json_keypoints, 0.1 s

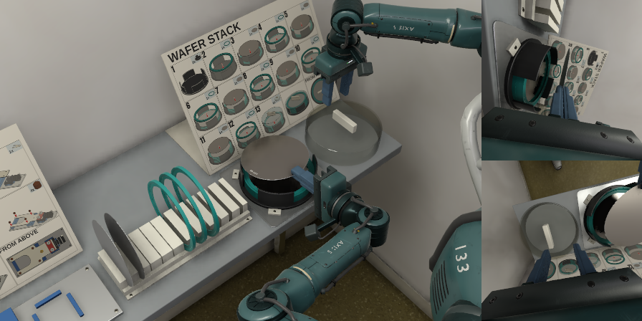R 535 -333 1041, 1 1 -100, 24 97 1, 44. L 499 -134 980, 96 -25 -16, 15 -5 99, 0. Base. Camera 83 564 1920, 42 -52 -74, -79 -61 -2
{"right": {"points": [534.5, -333.6, 1161.2, 527.9, -363.9, 1041.0, 543.0, -301.9, 1041.5]}, "left": {"points": [383.9, -104.9, 999.3, 500.1, -134.9, 990.2, 497.1, -133.8, 970.5]}, "base": [0.0, 0.0, 0.000]}

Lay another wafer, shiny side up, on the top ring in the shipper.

{"right": {"points": [534.4, -333.9, 1161.1, 527.9, -364.2, 1040.8, 542.9, -302.1, 1041.4]}, "left": {"points": [380.5, -115.6, 992.2, 496.6, -146.3, 983.2, 493.6, -145.3, 963.5]}}
